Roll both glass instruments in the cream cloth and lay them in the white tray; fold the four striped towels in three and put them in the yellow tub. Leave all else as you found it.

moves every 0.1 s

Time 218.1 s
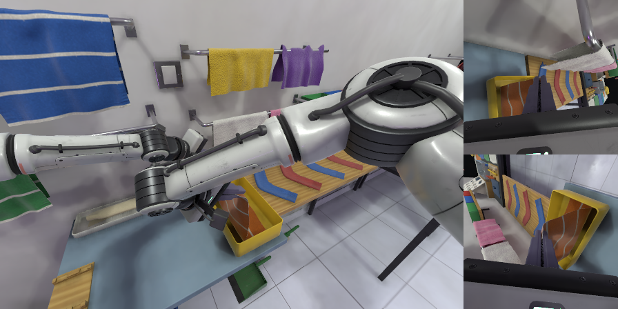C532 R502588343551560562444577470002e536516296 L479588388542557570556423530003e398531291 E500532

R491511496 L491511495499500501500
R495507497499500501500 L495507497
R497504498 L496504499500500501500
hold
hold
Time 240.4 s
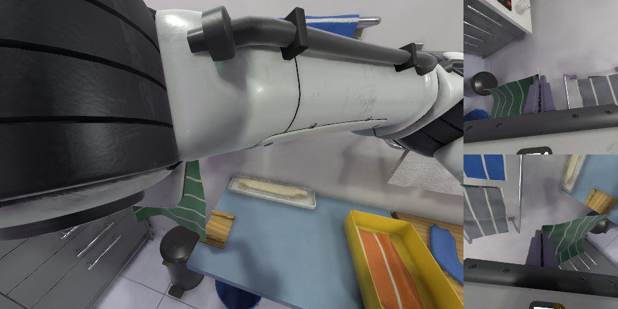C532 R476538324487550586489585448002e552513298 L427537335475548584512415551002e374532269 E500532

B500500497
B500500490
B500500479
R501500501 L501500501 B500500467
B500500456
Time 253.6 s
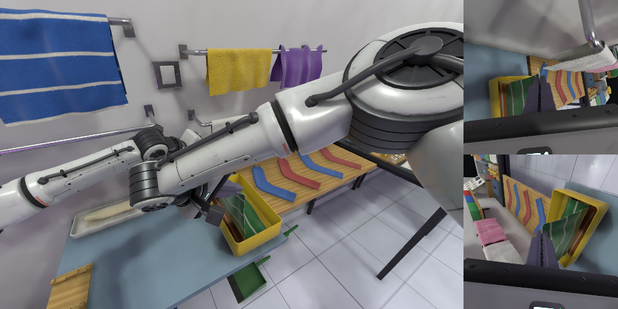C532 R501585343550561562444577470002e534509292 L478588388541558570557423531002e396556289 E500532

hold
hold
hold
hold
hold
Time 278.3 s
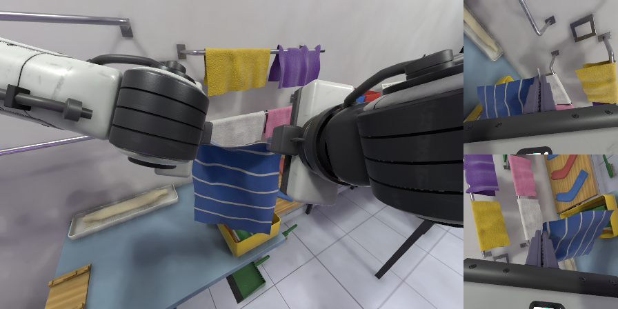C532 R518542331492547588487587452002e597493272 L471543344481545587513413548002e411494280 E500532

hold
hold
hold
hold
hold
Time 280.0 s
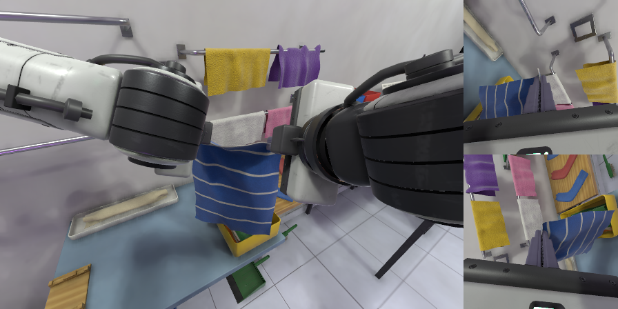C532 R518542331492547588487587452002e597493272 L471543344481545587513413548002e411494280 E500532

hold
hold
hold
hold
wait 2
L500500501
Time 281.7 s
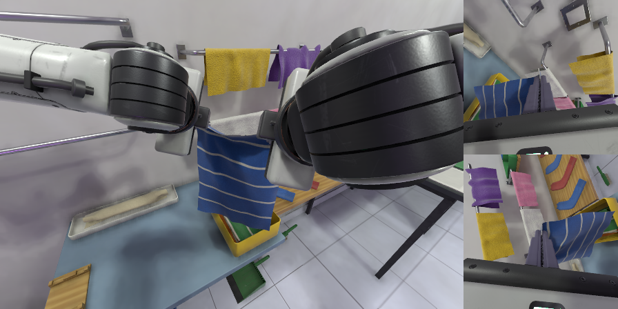C532 R518540335506548588480587454002e587489275 L474540356494546589521414546002e405498280 E500532

R502497510500510500500 L509496524501511500500
R502497510500510500500 L510496525501511500500e493507501
R501497510500511500500 L511497525500511500500
R501498510500511501500 L511497525500511500500
R500499510501511500500 L511499525500511500500
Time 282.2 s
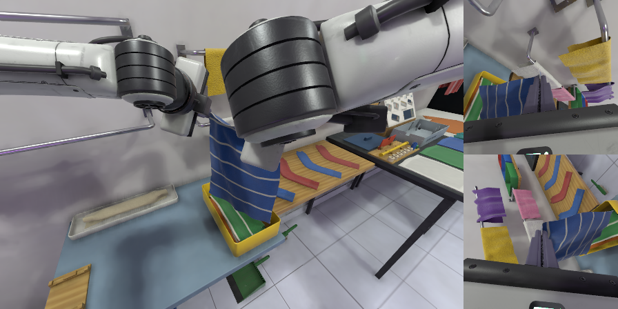C532 R519538341523548585471586459002e576487278 L479538370512546588530414541002e402502282 E500532

R501500511500511500500 L513500525500511500500
R501500511500511501500 L513500525500511500500
R499501513500511501500e478501505 L513500526500511500500
R498502514500511501500 L513501527500511501500
R498503514499510501500 L513502527500511501500e510507509
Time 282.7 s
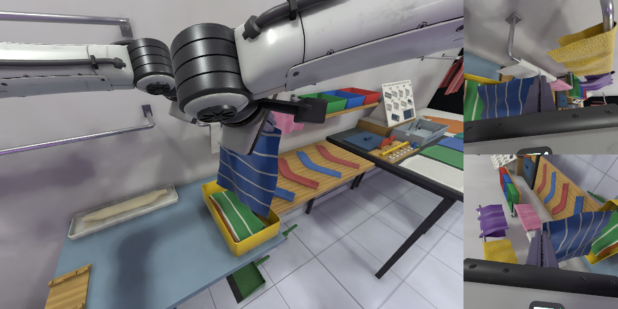C532 R519539347541549577462586466002e563488282 L486539384529547583538414535002e404508286 E500532

R498503514499510501500 L515503526500511501500e512507510
R499503512500511501500 L516504523500511501500
R501505510500511501500 L516504520500511501500
R504506508500508501500e487505503 L517505516500510501500
R508507507499506501500e493501500 L517508512500507501500
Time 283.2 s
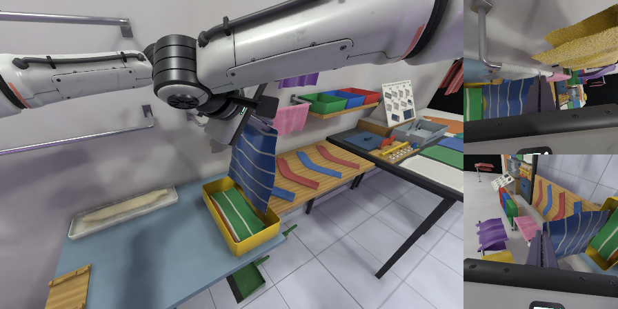C532 R519541354554550568454585473002e553492285 L495541396545548575546415527002e412514292 E500532

R513512507499504502500e501499499 L517513509499504502500
R515517507499501503500e509501502 L515517508499501503500
R512518506e511504504 L511518506
R507516504499500502500e507505505 L506515503500500501500
R502512501 L502512501499500501500
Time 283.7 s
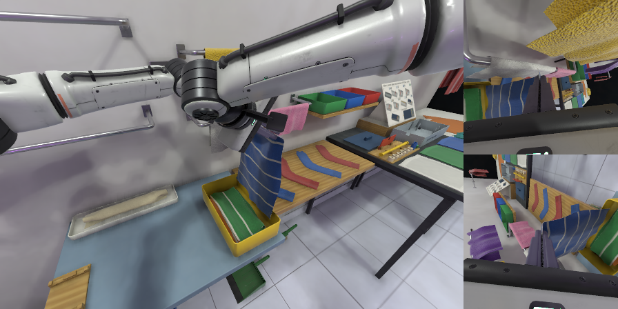C532 R525549357554554565451583473002e556493287 L501549400546551573549417527002e419518296 E500532

R500509500 L501509501
R501508500 L501508500500500501500
R501506501 L501507500
R500504500500500501500 L500505500
R500503500 L500503500
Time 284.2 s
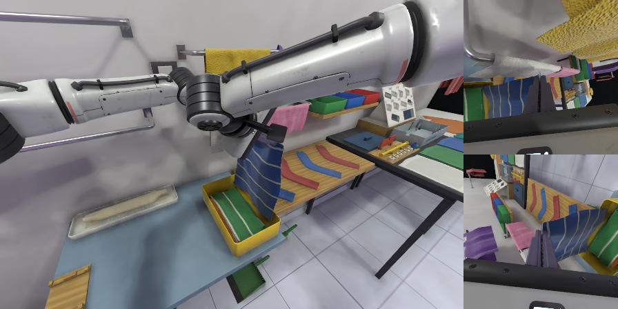C532 R525553357554554565450582473002e556495288 L502553401545552573550418527002e420519297 E500532

R500502500
hold
L500500500
hold
hold
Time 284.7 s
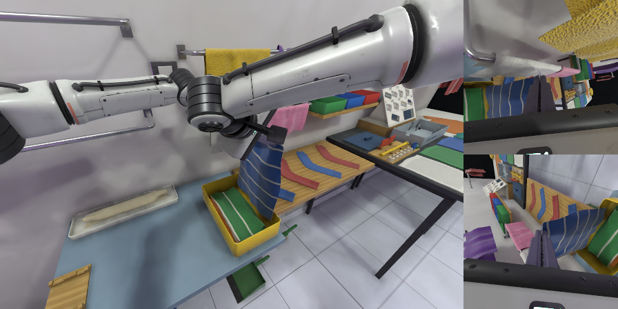C532 R525554357553554565450582473002e556495288 L502554401545552573550418527002e420520297 E500532

hold
hold
hold
hold
hold
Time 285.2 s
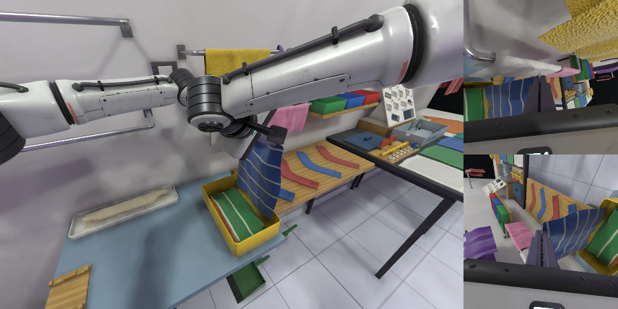C532 R525554357553554565450582473002e556495288 L502554401545552573550418527002e420520297 E500532

hold
hold
hold
hold
hold
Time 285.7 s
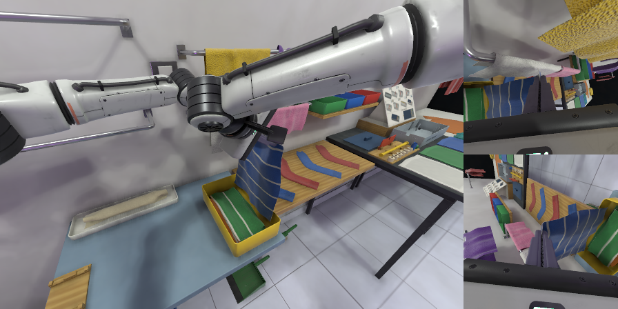C532 R525554357553554565450582473002e556495288 L502554401545552573550418527002e420520297 E500532

hold
hold
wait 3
R499501499 L499501499
R498502498 L498503498
R496505496499500500500 L496505496
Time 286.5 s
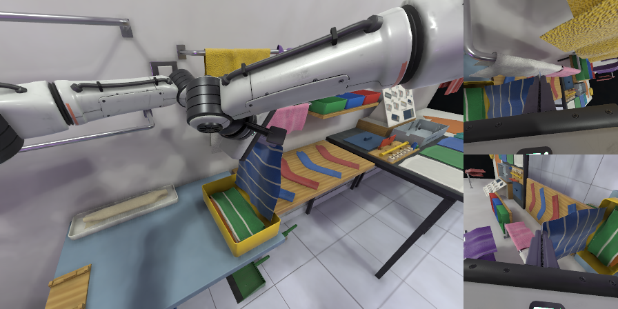C532 R525554357553554565450582473002e556495288 L501554400545552573550418527002e419520297 E500532

R493508495 L493508495499500501500
R489511493 L488511493
R485513491 L485514491
R483514490499500501500 L483514490499500501500e482499493
R482514490499500502500 L482513490e483498493
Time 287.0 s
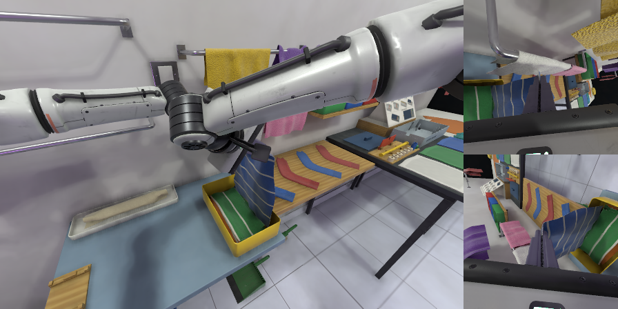C532 R519560353553555564449581472002e551498290 L495560396544553572551419528002e412520295 E500532

R483514491 L483514491499500502500
R484515492499500501500 L485516492
R486517492499500502500 L486518492499500502500
R487518492e489506502 L486518493
R487518493499500502500e487506501 L487518493499500502500
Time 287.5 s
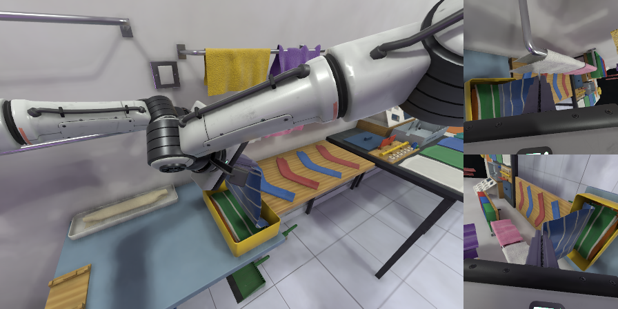C532 R510569348552558563447580471002e543502291 L487569391543555572553421529002e404522292 E500532

R486518493 L487518493
R486519493499500502500 L487519493499501502500
R486519493 L486519493
R486518493499500502500 L486518492499500501500
R487517493 L486517492499500501500
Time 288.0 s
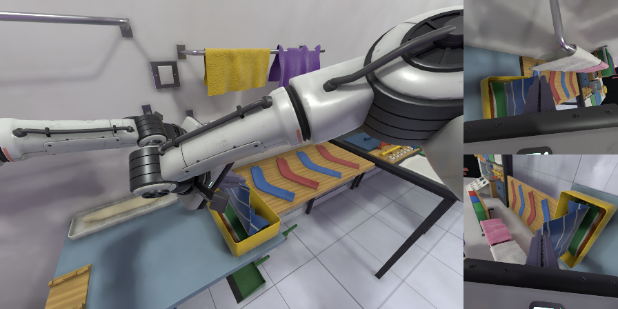C532 R503579344550560562445578470002e536507292 L479579387542557571555422530002e397526289 E500532

R489514494 L489514494499500502500
R492511495500499501500 L492512496
R495507497 L495507497
R497504498499500501500 L497504498
hold
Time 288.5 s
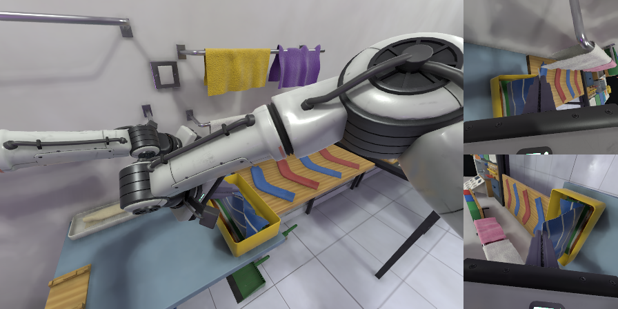C532 R499584342549561562444577469002e533511293 L475585385541558570557424531002e394528288 E500532

hold
hold
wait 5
R501502501 L501501501
R502504502501500500500 L503502502
R505508504501500501500 L506507503
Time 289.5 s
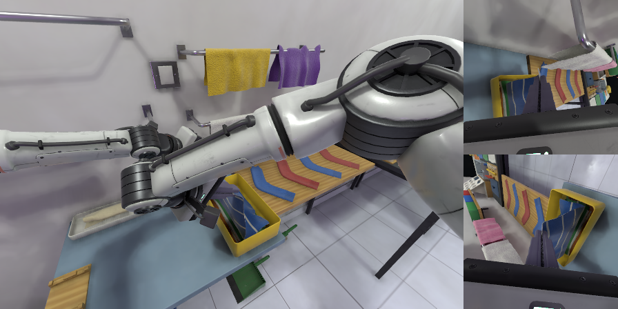C532 R499585342549561562444577469002e533511293 L475585385541558570557424531002e395528288 E500532

R509512505 L509512505499500501500
R513516506499500502500 L512517507
R515519507e511504505 L515519508499499502500
R515518508499500501500 L516518508
R515517508499500501500 L515517508500500502500
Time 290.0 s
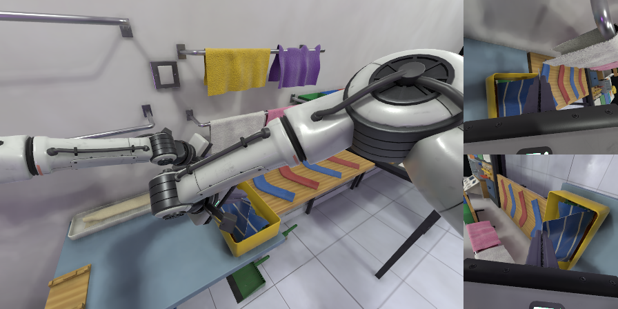C532 R505593345548562562442575469002e538514296 L482593389539560569558425532002e403532294 E500532

R516517509499500502500 L515517508e520506510
R516518509499500502500 L516517509499500501500e522506510
R516517509 L517517509499500501500
R517517509499500501500 L517518508499500501500
R516517509499500502500 L516517508500500502500
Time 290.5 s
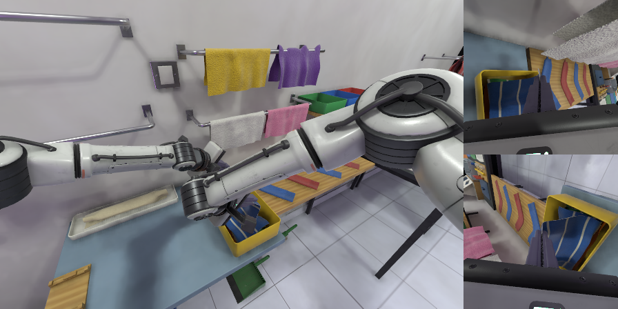C532 R515603351546565561440573467002e545518299 L491603394538562568560427533002e414537299 E500532

R516517508 L516516509
R516517508500500501500 L516517509500500501500
R516517509500500501500 L515517508499500501500
R514516507499500502500 L514515507
R512512506e517512504 L512512507500500501500
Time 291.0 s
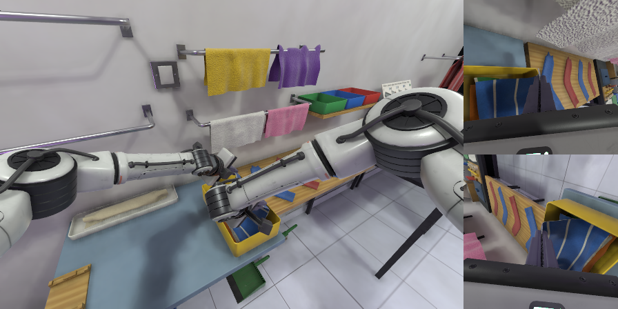C532 R523612355545567560438571467002e552523301 L500612398537564568562429534002e426543302 E500532

R507507504e513511503 L507508504
R504504502 L503504502500500501500
R500502500 L500502500
R498503499499500501500 L498503499
R494507497 L494507497499500501500
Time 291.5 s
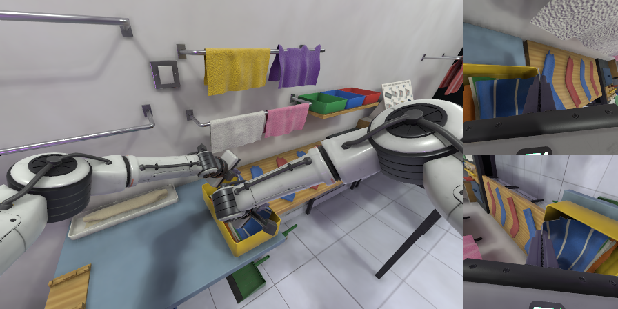C532 R525615356544567560438571466002e555526302 L502614400536564568562429534002e429545302 E500532

R491510495499500501500 L491510495
R487510493500500501500 L488510493499500501500
R485508492 L486509492
R485508492 L485508492
R485508492 L485508492
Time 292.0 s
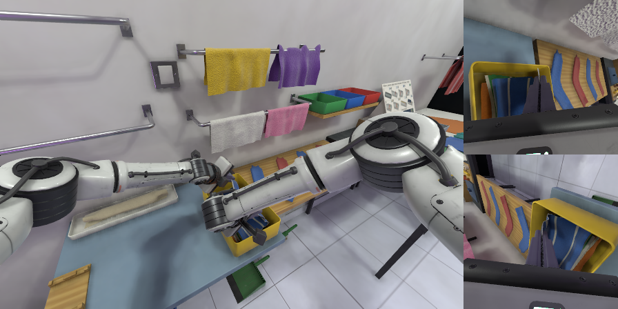C532 R519619353543568559437570466002e549530302 L496619396535565567563431535002e423547301 E500532

R486510492 L486509492
R486512493499500501500 L486512493500500501500e490501498
R487513493 L487513493e491503498
R488512494500499501500 L488512494499500501500
R489511494e496519501 L488512494499500500500
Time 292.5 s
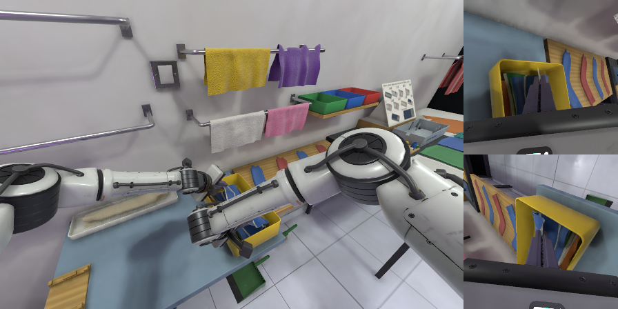C532 R512625349543569558436569465002e543536302 L488625392534566567564431535002e416548299 E500532

R489510494500500500500e498523501 L490510494500500499500
R493507496e498518500 L493507496
R496504498501500499500e500511500 L496505497e496505499
hold
hold
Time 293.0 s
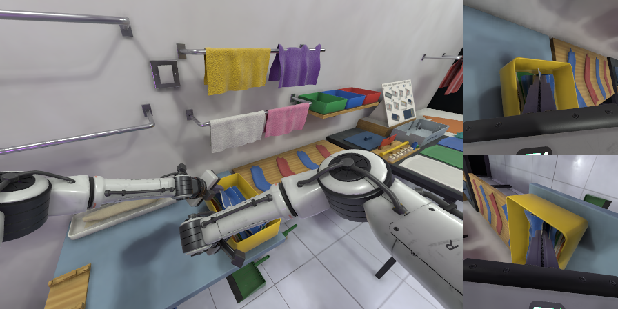C532 R508629347543568559437570466002e542544302 L484629390535566567563431535002e413551298 E500532

hold
hold
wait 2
R501499501 L501499501
R502497502 L502497502
R505494503 L505494503501500500500
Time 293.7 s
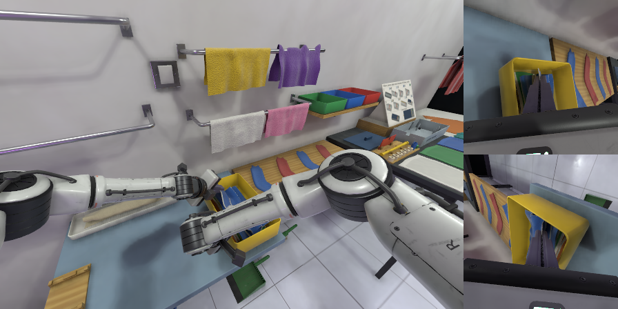C532 R508629347543568559437570466002e543543302 L485628390535566567563431535002e413551298 E500532

R508490504 L508491504
R511486506 L511486506500500499500
R514483507500500499500 L514482507500500499500
R515481508 L516480508501500499500
R516480508 L516480508
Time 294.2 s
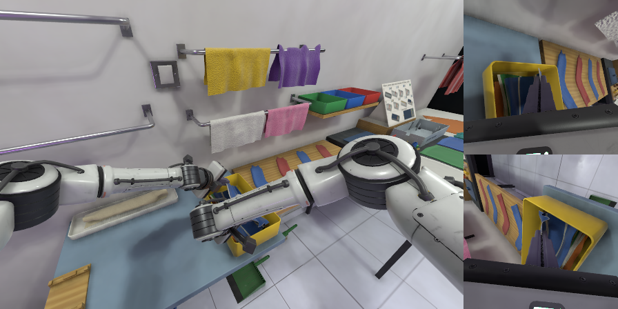C532 R514622350544568559438570466002e550537303 L490622393536564568562430534002e418547300 E500532

R517479509500500499500 L516480509501500499500
R517479509 L516480509
R514480508501500499500 L514479508
R512480507e509484498 L512479506
R507480503 L507480503501500499500
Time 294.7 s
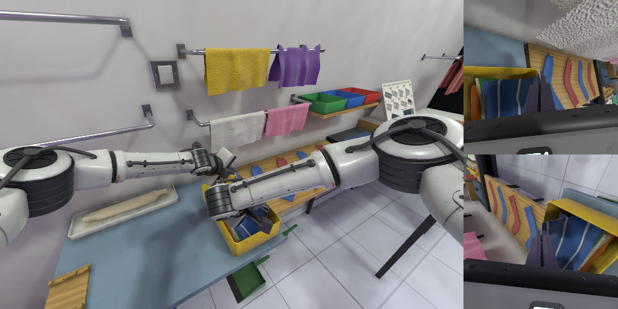C532 R522611355544567560439571466002e558529303 L498611398536563568562429533002e425541302 E500532

R501480500500501499500 L501480501501500498500
R495480498501501498500 L494480498
R491479496 L490479496500500499500
R487479493501500499500 L487480492501500499500
R484480491 L485480491501500499500
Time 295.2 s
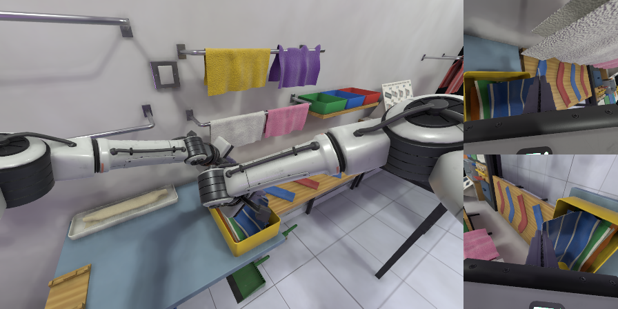C532 R520598353546565561440573467002e556524301 L496598397538561569560426532002e418535300 E500532

R483484491500500499500 L484484491500500499500
R485488493500500499500 L486488493
R491493495 L490493495
R495496497 L495496497e494495497
L498499499e499496499
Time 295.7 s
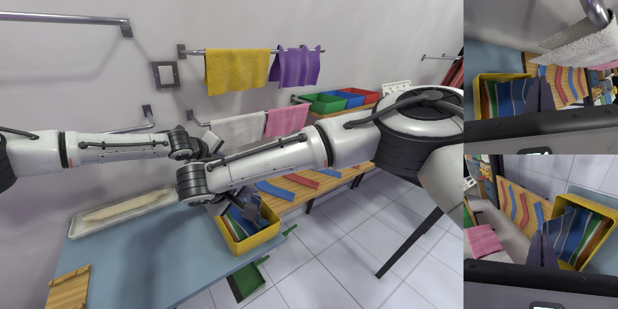C532 R513593350547564561441574467002e551521301 L490592393538561570559426532002e411531297 E500532

Le501497500
hold
hold
hold
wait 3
R501502500 L501502500
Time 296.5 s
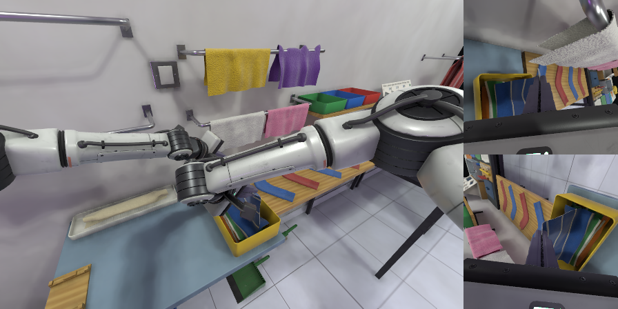C532 R513593350547564561441574467002e551521301 L489593393538561569559426532002e411531297 E500532

R503504501 L503504501
R506510504 L507510503
R510515505 L510515505
R512517506e506506502 L511518506
R511517506e507504501 L512517506500500501500
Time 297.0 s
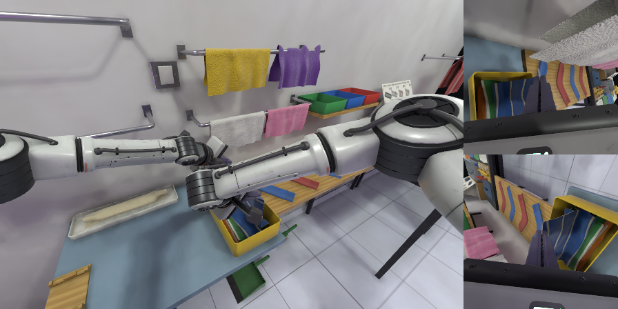C532 R517599352547564561441574468002e553524301 L493599395538561569559426533002e415535299 E500532

R511517506500500501500 L512517505
R512518506499500502500 L511517506499500501500
R512517507 L511517507499500501500
R511517506499500501500 L512517506499500502500
R511517506499500502500 L512517506
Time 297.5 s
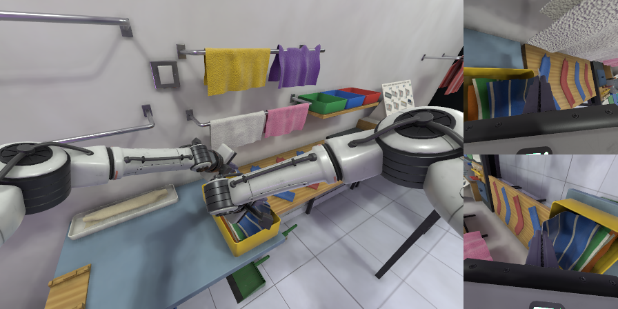C532 R523607355546566560440572467002e558528302 L499607398537563568560428533002e425541302 E500532

R511515506 L511515506500500501500
R508511504 L508511504500500501500
R504506502 L504506502
R501504500 L500504501
R499504499500500501500 L498504499
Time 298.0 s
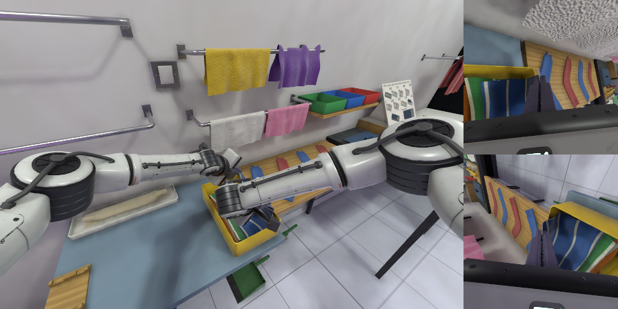C532 R527613357545567560439571466002e561531303 L503613401536564568562429534002e431545302 E500532

R495508498499500502500 L496508497499500501500
R492511496 L493511496499500502500
R489512494 L490512495
R488511494e486507501 L487512494
R487511493e487504500 L486511493
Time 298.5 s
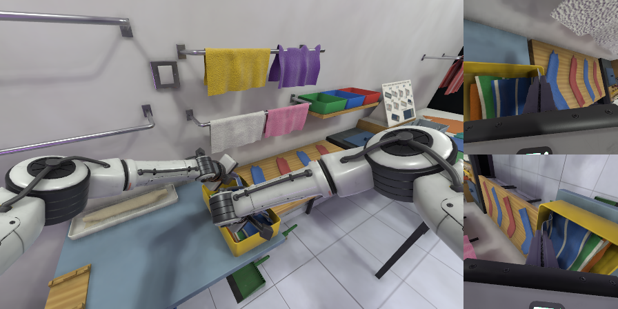C532 R522619355544568559437570466002e557535303 L499619398535565568563430534002e428547302 E500532

R486511492 L486510492
R486511492 L487511492
R487511493500500500500 L487511493500500499500
R487511493500500499500 L487511493
R487510494501500499500 L488510493500500499500
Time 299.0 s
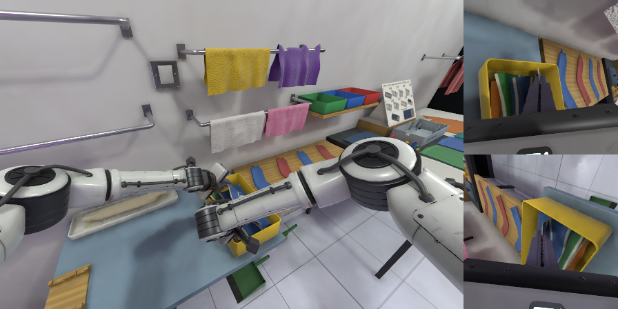C532 R515625351544568559438571466002e549540303 L491624394536564568562429534002e419550300 E500532

R488510494 L488510494
R489509494 L489510494
R493507495 L493507496
R496504498 L496504498
hold
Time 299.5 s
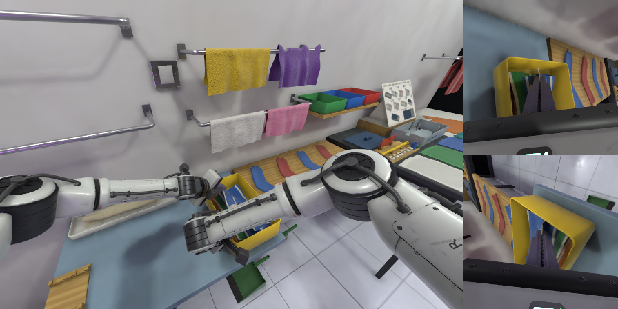C532 R510629348544567560438571466002e544544302 L487629391536564568562429534002e414553298 E500532

hold
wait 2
R499500499 L499500499
R498500499 L498500499
R497500498 L497500499
R498500498500500500514 L497500499501500500514
